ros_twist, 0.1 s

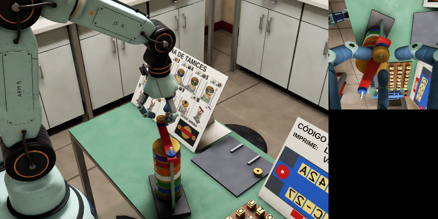R 363 -70 271, 1 -1 -100, 83 -56 1, 38, tips 0 -27 133, 24 13 132, -23 14 133. Base. Camera -131 -763 922, 47 65 -59, 79 -61 -4

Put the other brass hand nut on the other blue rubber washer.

twist: {linear: {x: 0.104, y: -0.075, z: 0.077}, angular: {x: 0.00, y: 0.04, z: 0.63}}
gripper: {position: 0.038}
thumb: {thumb_x: 0.000, thumb_y: 0.000, thumb_z: 0.000}
index: {index_x: 0.000, index_y: 0.000, index_z: 0.000}
middle: {middle_x: 0.000, middle_y: 0.000, middle_z: 0.000}
cmd_vel: {linear: {x: 0.000, y: 0.000}, angular: {z: 0.00}}
